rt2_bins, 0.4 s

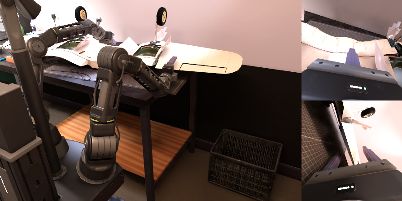R 694 -173 719, 97 22 5, -3 -7 100, 82. L 763 285 778, 82 10 -56, 12 -99 0, 0. Camera -498 -796 1249, 73 48 -48, 53 -85 -5

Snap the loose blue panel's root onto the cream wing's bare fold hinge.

0 145 60 126 130 129 124 65 140 129 111 128 128 128 255
